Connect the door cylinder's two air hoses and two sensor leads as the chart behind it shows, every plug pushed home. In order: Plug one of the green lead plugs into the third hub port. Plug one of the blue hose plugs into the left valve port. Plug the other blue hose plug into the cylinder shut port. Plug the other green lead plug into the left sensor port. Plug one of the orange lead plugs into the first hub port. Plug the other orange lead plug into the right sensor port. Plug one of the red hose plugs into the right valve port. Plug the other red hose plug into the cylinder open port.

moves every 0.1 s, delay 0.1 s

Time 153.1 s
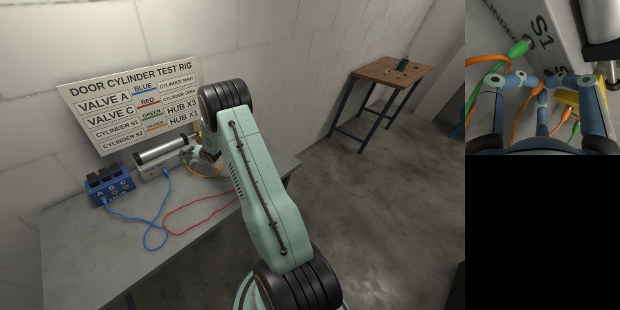C543 R453665428454567559548463580012t500485632i510505631m487507631e497551346

R501500498
R501500497t500504498i501501501m504496497
R501499498
hold
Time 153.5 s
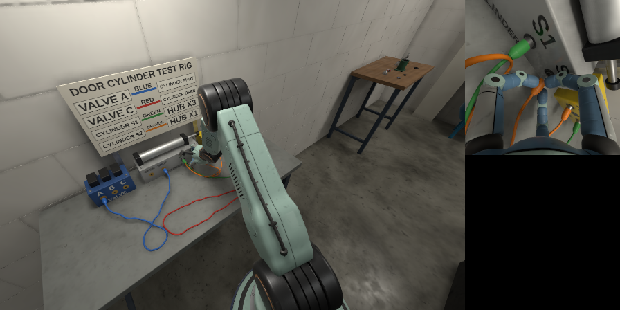C543 R453665427454567559548463580012t500485631i511506632m487507631e497550345

hold
hold
hold
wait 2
R499501501501501500500
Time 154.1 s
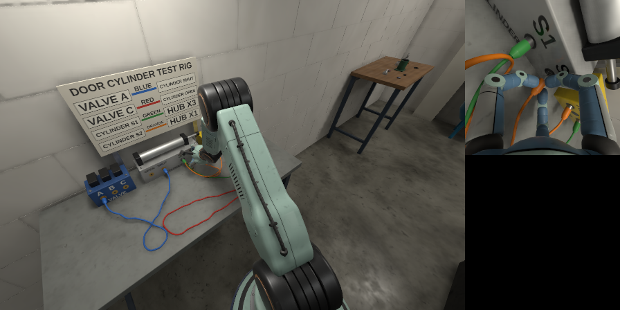C543 R453665427454567559547463580013t500485632i511506632m487508631e497550345

R498501502501501501500
R498501503500501501500
R499500503
R498500502
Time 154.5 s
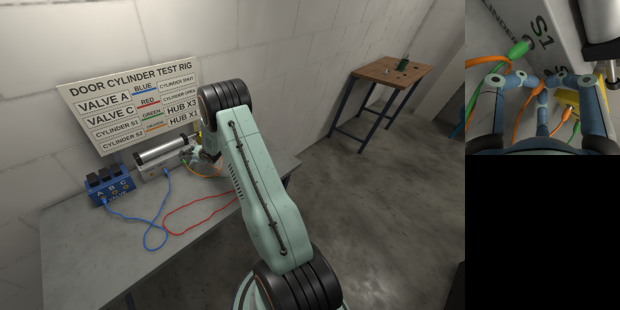C543 R453665428454566560549463579012t500485632i511506632m487508631e497551346

Rt500504497m505494496
Rt500505497i500500501
Ri500499500m506494495
hold
hold
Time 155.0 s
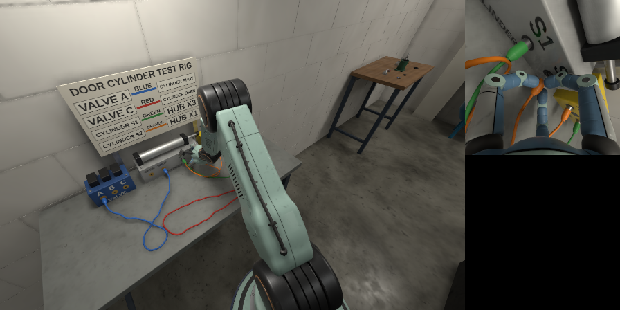C543 R453665428454566560549463579012t500485632i510505631m487507631e497551346

R499501502501500500500t500508495i496497497m509492492
R499500502502500501500t500511493i492495494m513489489
R498500502502500502500t500511492
R498499502503500503500
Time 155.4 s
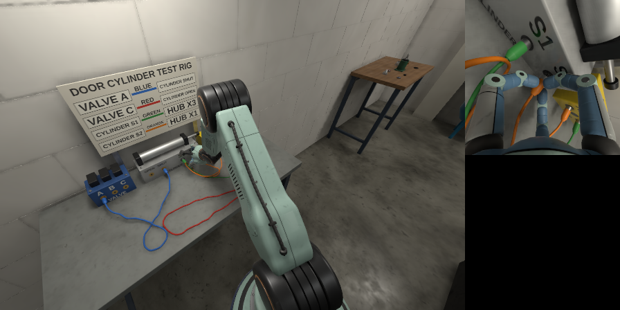C543 R453665428453564561549462578010t500485632i509504630m487507631e497551346

R498499502504500503500i494497497m514490488
R497499503505500504500i495497498
R497498504504500503500
R498498504503500502500t500512493i490495493m516492489
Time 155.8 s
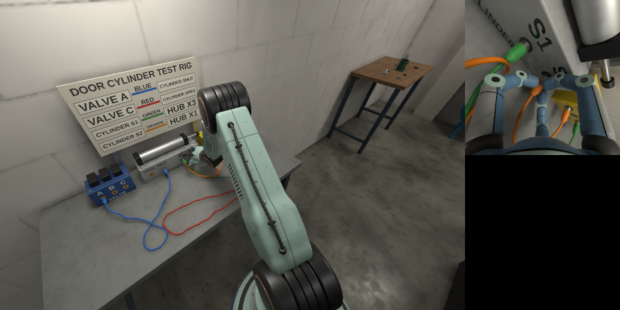C543 R452665429450558564551460576010t500485632i508504629m486507631e496553347

hold
hold
hold
hold
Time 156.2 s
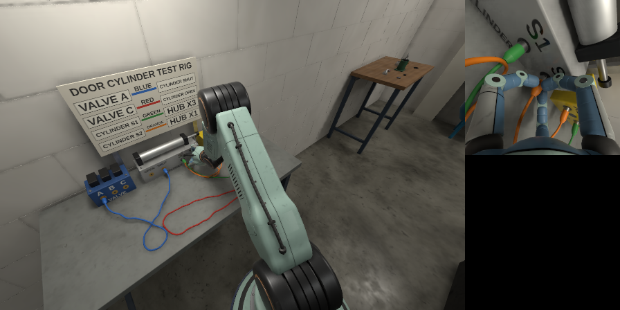C543 R452664429450557565552459575009t500485632i506503628m487507632e496553347

R500500500500500500500
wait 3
Rt500510493i493496495m513492490
Rt500504498i497498499m505497497
Rt500499500i501500500m499500500
Rt500497500i503502500m497502500
Rt500496500i504502500m496502500
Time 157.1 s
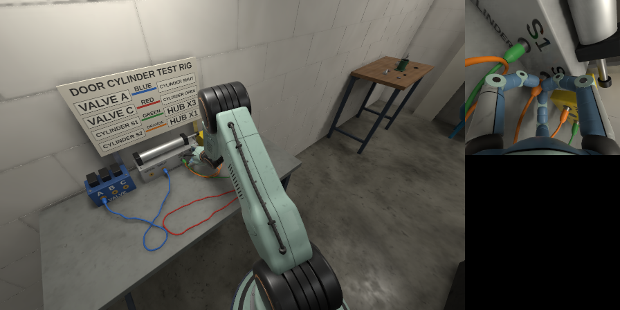C543 R452664429450557565552459575009t500485633i506503628m487508632e497553347

R499501501
hold
hold
Rm501499500
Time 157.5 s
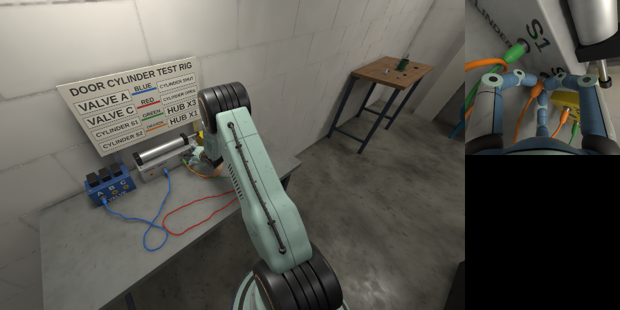C543 R452665429450557565552459575016t500481633i509505628m483510632e497553347

R501501498503500502500i501501501
R503502495506499505500
R507503492509499507500
R510504489511499508500m501500500
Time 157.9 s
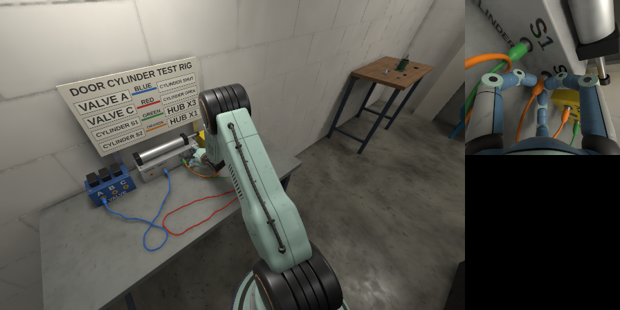C543 R453665427447550568553457573017t500481633i510506628m483509633e497554348

R509504490511498508500
R507502493508499506500i503502502
R504502496504499503500i504503503
Ri505503503
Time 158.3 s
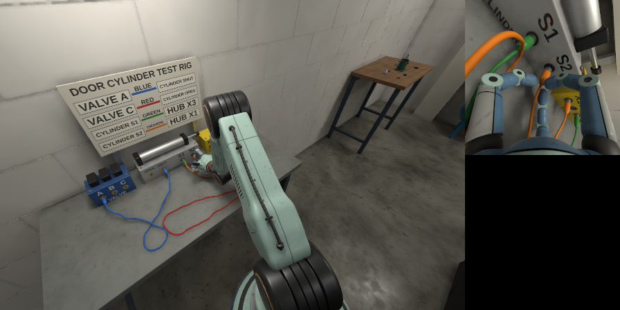C543 R456666424441536573556453568017t500481633i511506629m484509633e498560352

R500501500501500500500t500500499
R500500500t500506500i498498502m504498500
Ri497498501m504497500
Rm504497500
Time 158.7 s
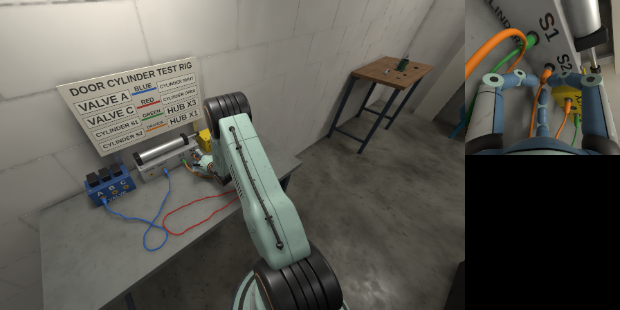C543 R456666424441535573556453568016t500484633i514508632m486508633e498561353

Rt500505500i496498500m504497500
Rt500505500i496498500m505498500
Rt500505500i496498500m505498500
Rt500505500i496498500m505498500
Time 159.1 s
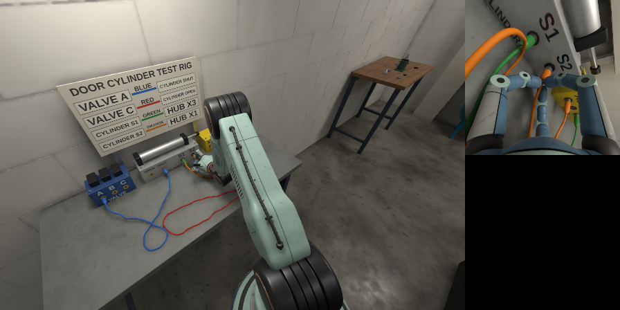C543 R456666424441535573556453568005t500490633i509505633m490505633e498561353

Rt500505499i496497500m505497499
Rt500506499i496497500m501499499
Rt500504497i497498497m505497496
Rt500506496i495497496m507495495
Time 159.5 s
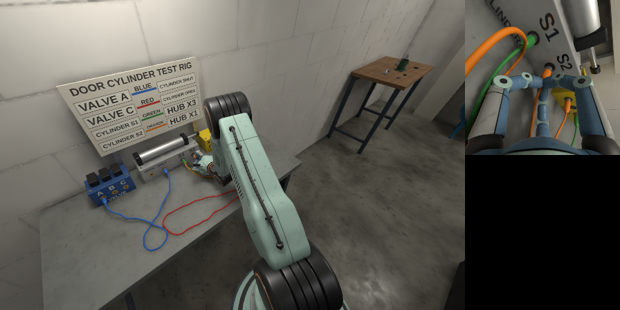C543 R456666423441535573556453568002t500493634i507504634m491506634e498561353

R498499502
R498498502
R497497503
R495499505
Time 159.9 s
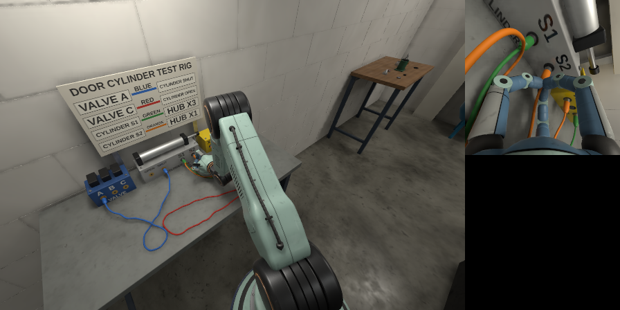C543 R456665424441535573556453568001t500493633i506504633m492506634e498561353

R494500507
R493501509
R492500509
R493501508
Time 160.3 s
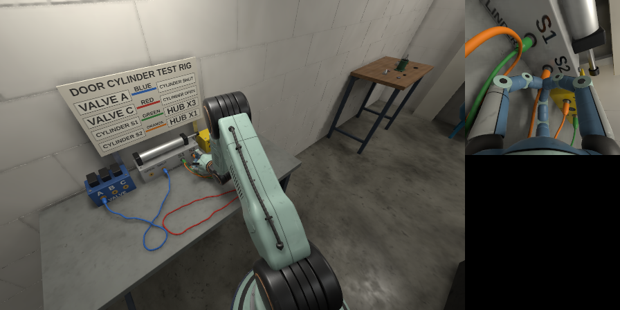C543 R455665425441535573556453568000t500493633i505504632m492506633e497561353

hold
R494500507
hold
hold
Rt500504498i498498498m506496497
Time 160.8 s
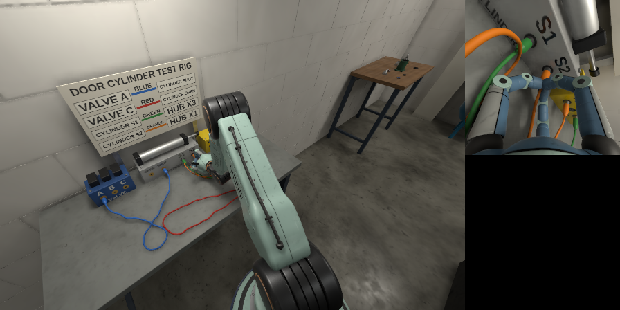C543 R455665425441535573556453568000t500493632i505504631m492506632e497561353

R495501506t500497500i503501500m500499499
R496501505t500489501i510505501m493503500
R498500503t500486502i513507502m490505501
R500500500t500488500i514508503m490506501
R502499496t500494499i507504501m494503500
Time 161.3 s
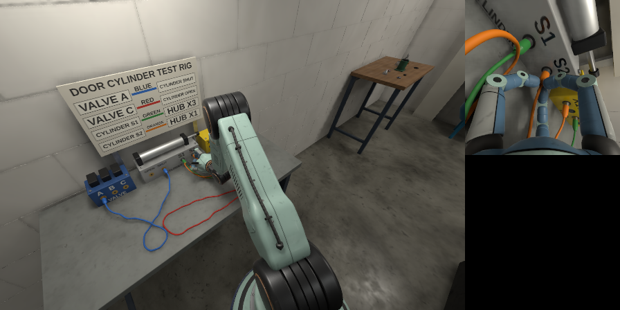C543 R455665426441534573556453568014t500484633i512507631m487508632e498561352

R504495494m498501500
R505490493
R508484490
R510479487
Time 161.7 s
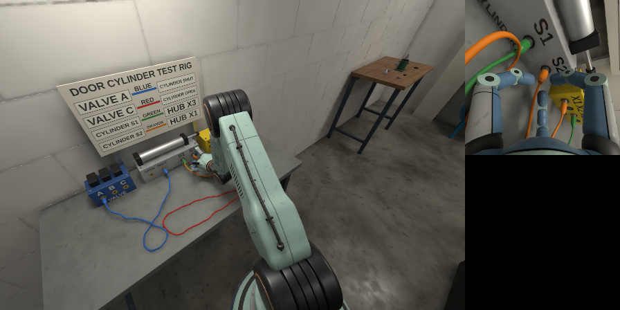C543 R456663423441535573556453568028t500478632i519511632m481511632e498558351

R511480486499504500500
R511485486498508498500t500501500
R513490483497514496500
R518492478495520495500
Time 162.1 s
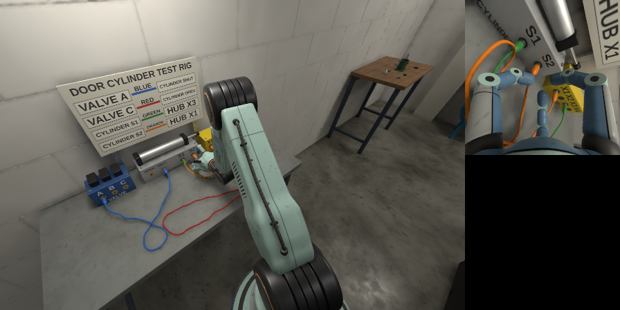C543 R461655417446536576560453565028t500478632i519511632m481511632e500549345

R522495474493522494500
R525497472493524493500
R527500471492525494500
R528502471491525495500
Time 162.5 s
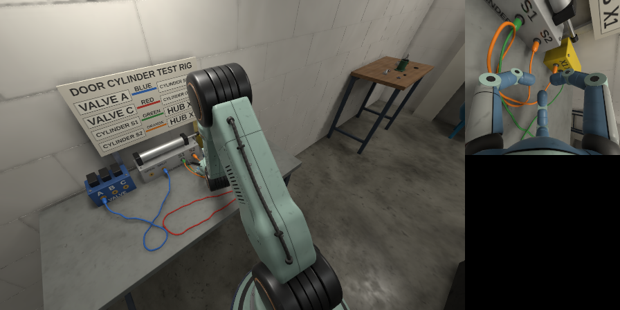C543 R471653407475547585574452548027t500478632i519511632m481510632e494539334

R529503471491526496500
R530504471491526498500
R529505472491527500500
R527506474490527502500
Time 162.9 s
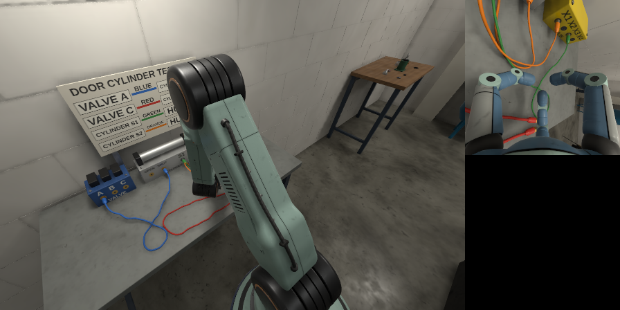C543 R485654394508558581585454524027t500478632i519511632m481510632e491533325

R525507476491527504500
R524506478491527505500
R522506480492527506500
R520506482493526508500
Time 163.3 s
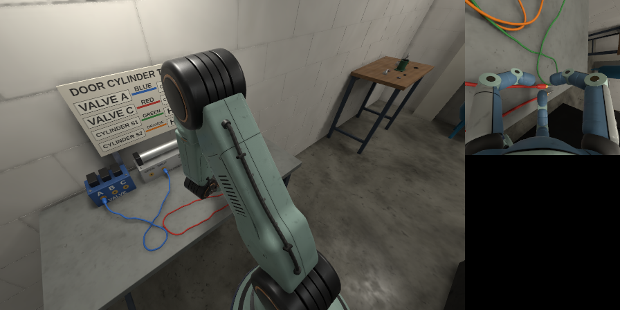C543 R497657383534570563592460495027t500478632i519511632m481510632e491530321

R517506484493525509500
R515505486494523509500
R512504489496516505500
R509503491497508502500
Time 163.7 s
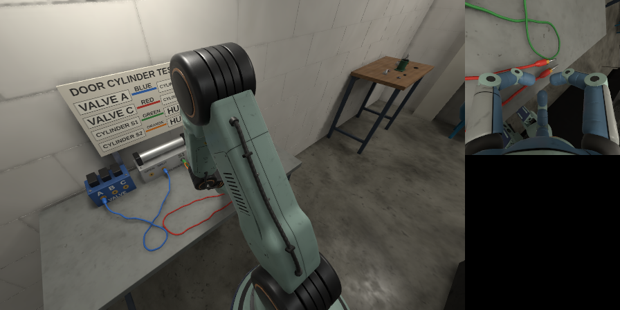C543 R505660375543580542589471465027t500478632i519511632m481510632e494529321

hold
R501500499500501500500
hold
R500500500
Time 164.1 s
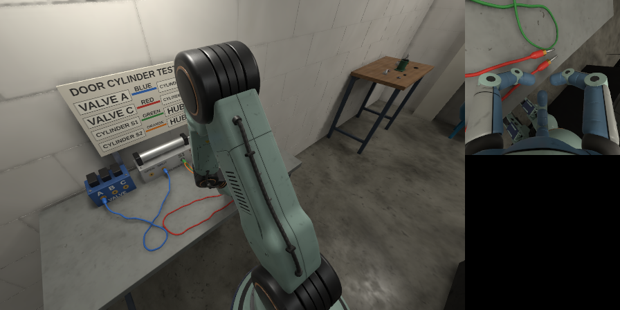C543 R508661372545582536586471459027t500478632i519511632m481510632e495528321

hold
hold
R501506501499502500500
R503513501499504500500
R504519501500505500500
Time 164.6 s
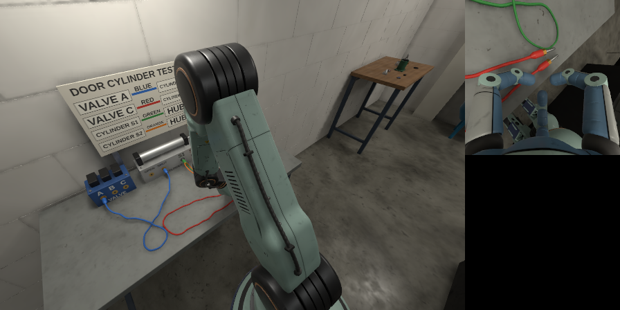C543 R508662373545582535585471457027t500478632i519511632m481510632e495529322

R504523501500505500500
R503520501500503500500
R502515501500502500500
R502509502
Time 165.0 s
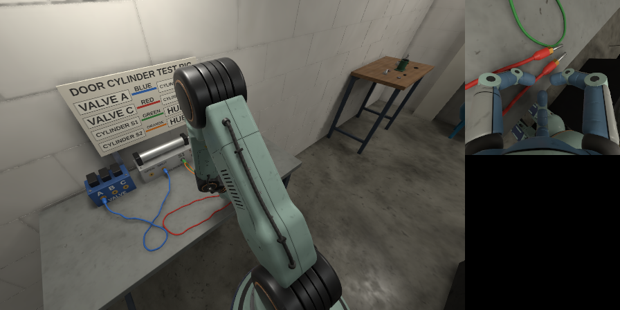C543 R510671373548582532583471452027t500478632i519511632m481510632e492536329

R504505504
R507502507
R509500509
R510500509
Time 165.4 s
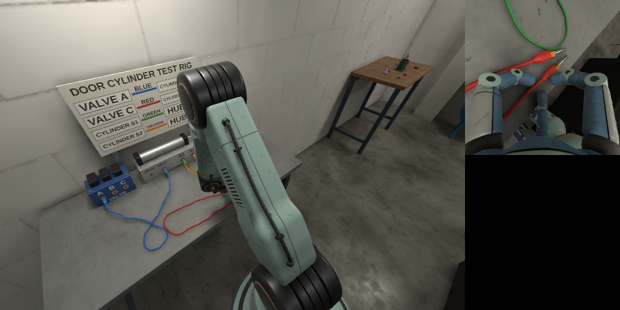C543 R512673375548582532582471452027t500479632i519511632m481510632e492538332

R509500507
R508500506
R508501506t500500501
R506501504
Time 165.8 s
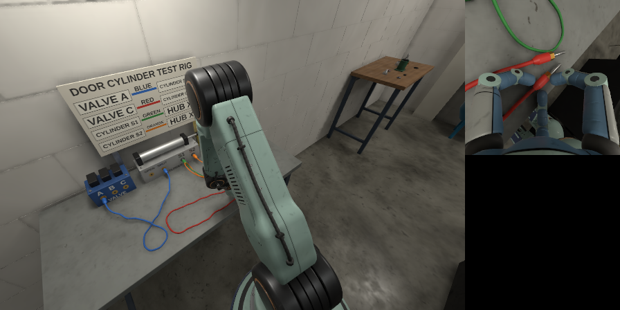C543 R516673378548582532582471452027t500479632i519511632m481510632e495539334

R503501502
hold
hold
hold
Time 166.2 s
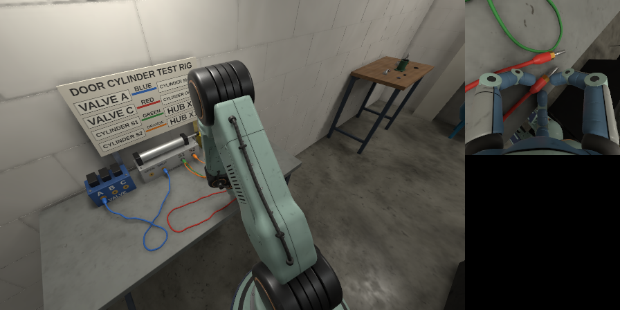C543 R517673379547582532583471452027t500479633i519511632m481510632e496539335

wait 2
Rt500505500i496498500m504498500
R500502500
Rt500505500i496498500m504498500
Rt500504500i496498500m504498500
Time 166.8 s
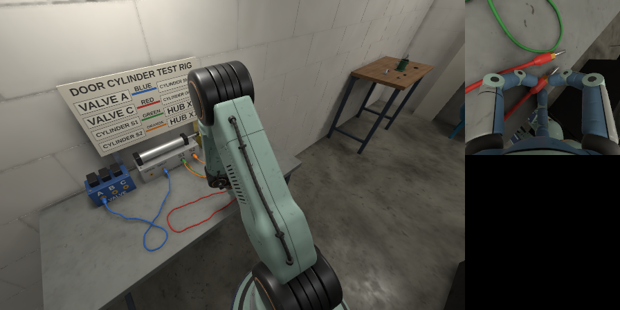C543 R517674379548582532583471452019t500483633i516509633m484509633e496539335

Rt500504500i496498500m504498500
R501501500t500499500i496498500m499500500
Rt500501499i498499499m502498499
Rt500503498i495497497m505497497
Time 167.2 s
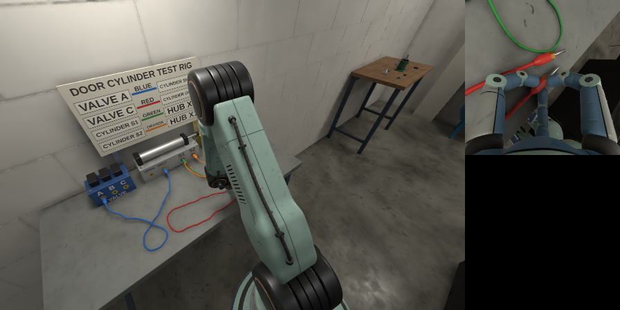C543 R517673379548582532582471452016t500485633i513508633m486509633e496539335

Rt500504498m506496497
hold
Rm505497497
Rt500504498i496497498m506496496
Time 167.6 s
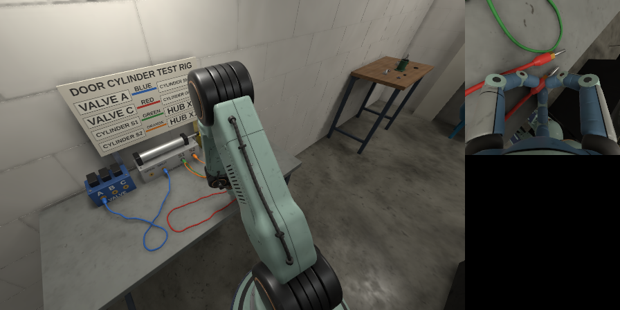C543 R517674379548582532582471452013t500485632i511507631m487508633e496539335

Rt500505497i496497498
R500500500i495497498m507495495
R500497500
R500493500i497498499
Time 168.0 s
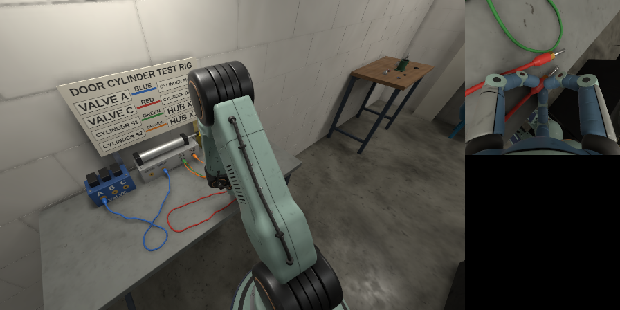C543 R517673379548582532582471452011t500486633i509505630m487508633e496539335

R500488500t500504497i499500500m505496496
R500484500
R500486500
R500490500
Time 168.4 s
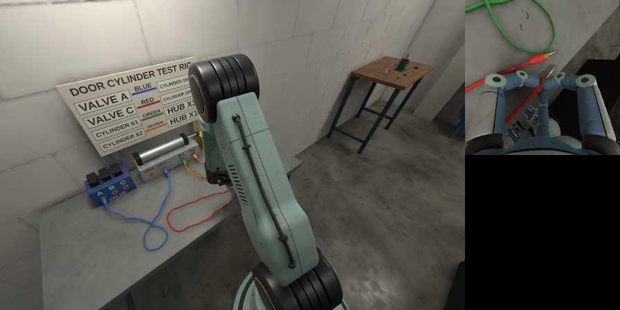C543 R517668379548582532583471452010t500486633i508504629m488509633e497535332

R500494500
hold
hold
hold
R494499505501497501500
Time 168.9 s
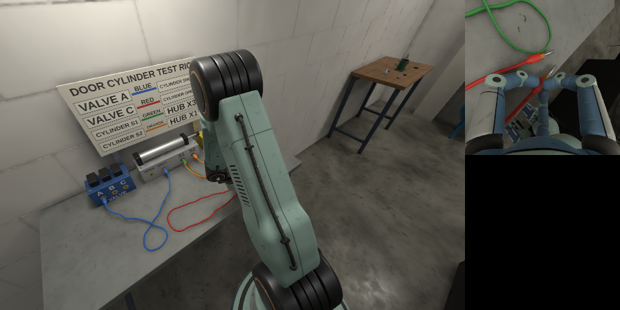C543 R517666379548582532582471452010t500486633i508504629m488509633e498533330

R486496510501493501500
R473493514502488501500
R461492516503483502500
R453492513503480502500
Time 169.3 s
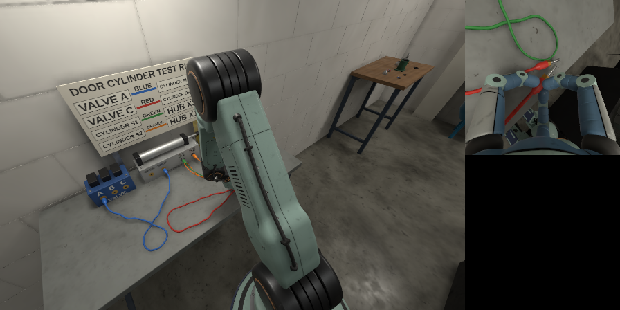C543 R511664383543582538587472460010t500486633i508504629m488509633e497533328

R450492509502479502500
R448492504501478501500t500505497i498499499m506495495
R448493499501478501500m507494495
R448495494501479501500t500506497i497499499
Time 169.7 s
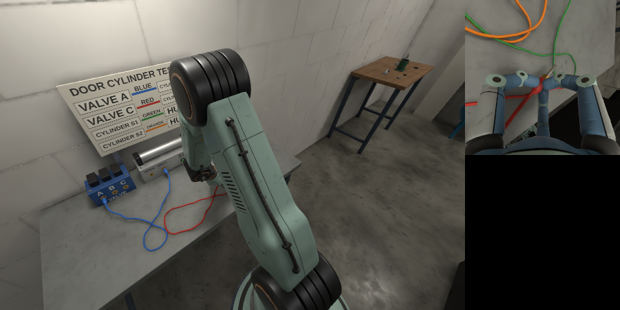C543 R488660388527581552596475488010t500486633i508504629m488509633e492531323

R448496492501479501500
R448497490501479501500
R449497487501479501500
R449498486501480501500
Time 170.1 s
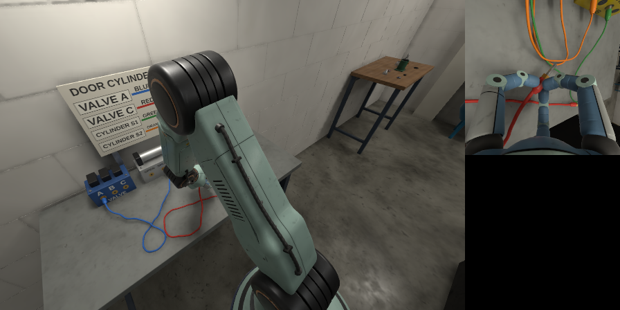C543 R465658384509580559595475519009t500486633i508504629m489509633e486531317

R450499485501481500500
R449500484501480500500
R450501484501480500500
R450501484501481501500
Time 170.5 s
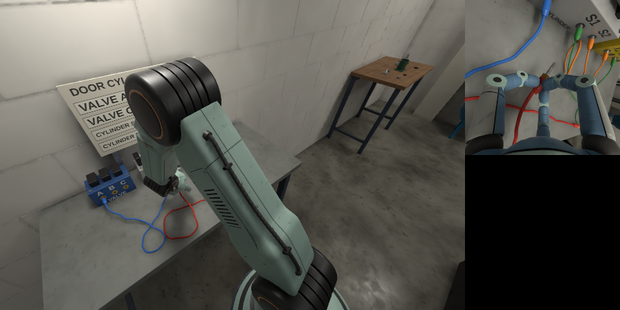C543 R442658377491579561585474546008t500486633i507504629m489509633e480532313

R450502483501481501500
R449504484502480500500t500506496i499500500m505492494
R449505485503480500500
R453506488503482500500
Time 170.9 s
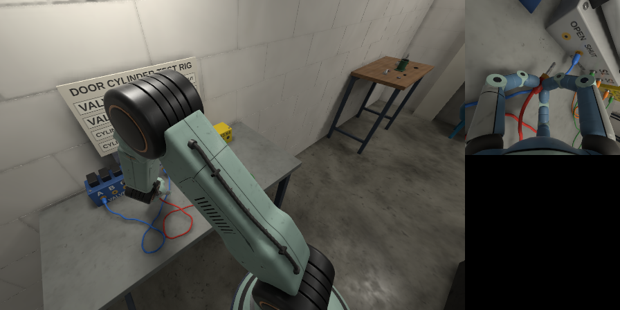C543 R419659370474578557568472568008t500486633i507504629m489509633e474536310

R456507492503483500500
R463508497503486500500
R470509501503489500500
R480507503502493500500
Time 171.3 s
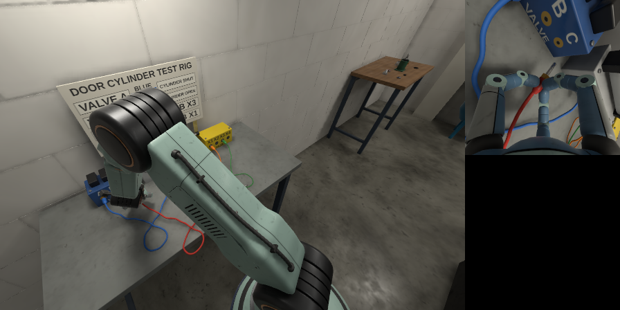C543 R399662366461575553549468581009t500486633i507504628m489509633e467542310

R489504504
R495501503500500501500t500505496i500500502m504492495
Ri502501503m503493496
hold
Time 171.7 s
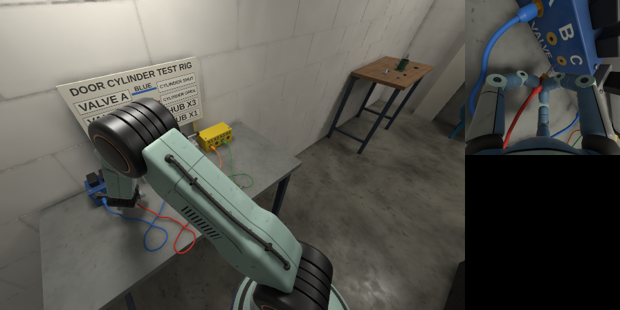C543 R393664367458574552544466583009t500486633i507504629m489509633e464546311

Ri501501501
hold
hold
hold
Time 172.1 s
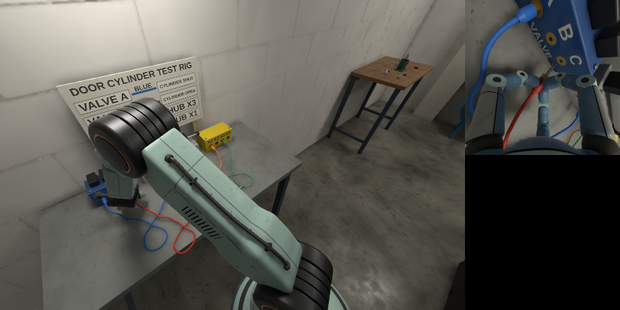C543 R393664367458574552544467583010t500486633i508505630m488509633e464546311

R499501501501502501500
R497501504502504502500
R495501506502506502500
R495500507502507502500
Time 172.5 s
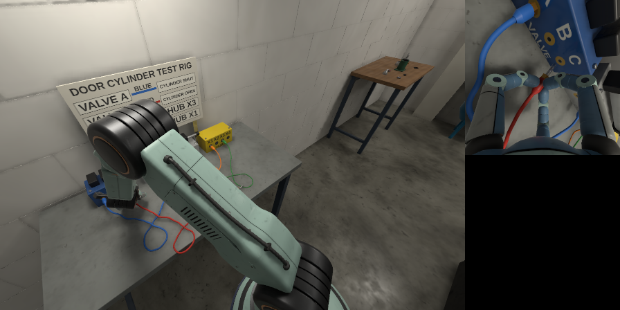C543 R393665368458573554547466582010t500486633i508505630m488509633e463547311

R495500507502505501500
R495500507
R496501505
R497500503t500504497i499499499
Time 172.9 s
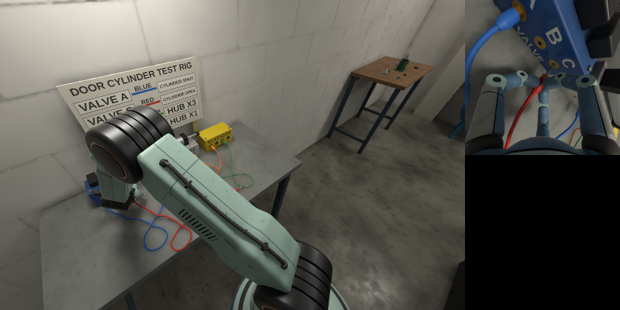C543 R391665371461571559553465577010t500486633i508505630m488509633e461550311

Ri499500500m503493496
hold
Ri501500500
Ri500500499
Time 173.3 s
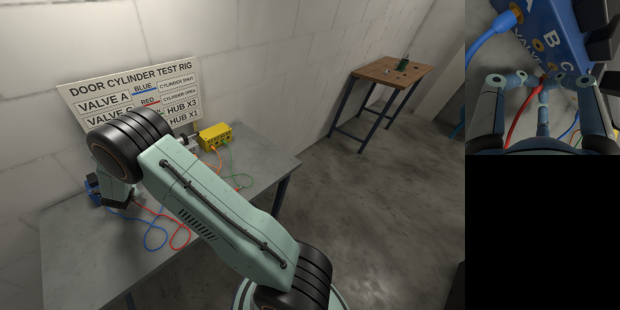C543 R390665372461571559553465577010t500485633i508505630m488508633e461550312

Rt500506497i498499499m505492495
R499500501501500501500t500507496i497498498m506492494
R499500501502500502500i497498498m506491493
R499500502504500503500t500508495i497498498m507491493
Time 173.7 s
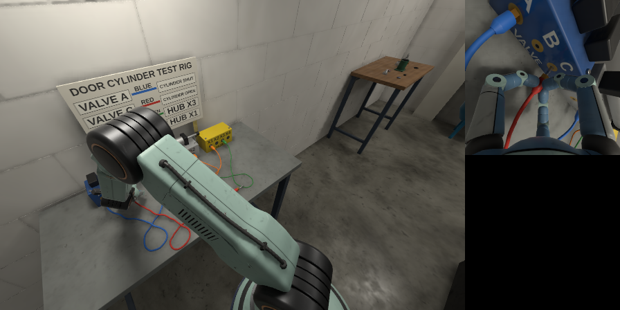C543 R390665372460570560554465577009t500485633i507504629m488508633e461550312

R498499504506500504500t500509494i496498497m509490491
R497499505506500505500t500510493i495497497m511489490
R496499505506500505500t500512492i494497497m513488488
R496500504505500504500t500513490i494497496m514487486
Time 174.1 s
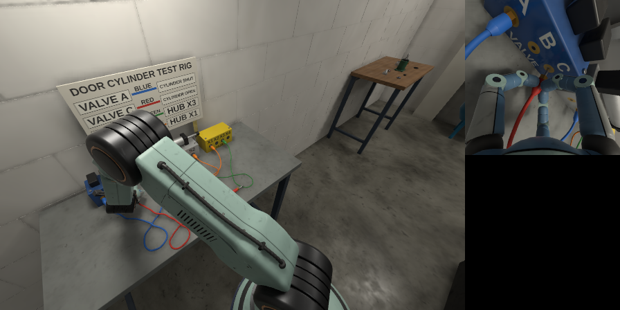C543 R389664373456563565556462574007t500485633i505503627m488508633e459552312

R496500504t500515489i494496496m516486484
R497500503501500501500
Ri494497496
R500499501t500515488i494497497
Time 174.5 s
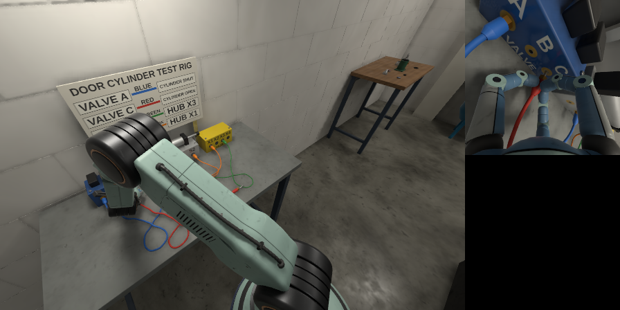C543 R388664374455559567557462573007t500485634i504502627m488508633e459553312

hold
Rt500512491i496498498m513490489
Rt500504497i498499499m504496496
Rt500499500i501500500m499500500
Rt500497500i503502500m497502500
Rt500495500i505503500m496503500
